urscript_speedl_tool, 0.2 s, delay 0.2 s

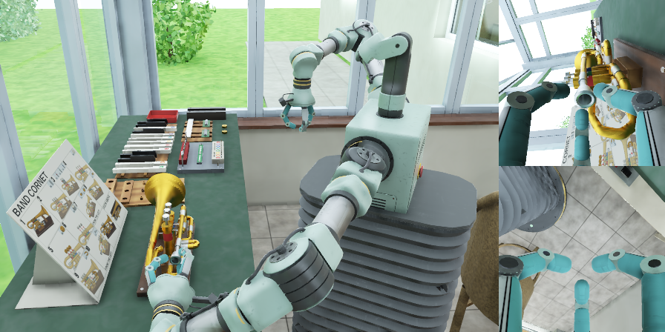R 177 517 1402, 0 100 0, -19 0 98, 27, tips 0 -22 132, 18 11 133, -19 11 133. L -165 607 783, -7 -3 100, 34 94 5, 33, tips 0 24 146, 21 -12 146, -21 -12 146. Base. Camera 735, 0 43 90, 100 0 0

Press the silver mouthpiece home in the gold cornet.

speedl(in_tool([0.000, 0.000, 0.000, 0.00, 0.00, 0.00]), a=5) # right
rq_move(207) # right
set_thumb([0.000, 0.000, 0.000]) # right
set_index([0.000, 0.000, 0.000]) # right
set_middle([0.000, 0.000, 0.000]) # right
speedl(in_tool([-0.002, -0.054, 0.000, 0.00, 0.00, 0.00]), a=5) # left
rq_move(196) # left
set_thumb([0.000, 0.000, 0.000]) # left
set_index([0.000, 0.000, 0.000]) # left
set_middle([0.000, 0.000, 0.000]) # left
set_base([0.000, 0.000, 0.00])
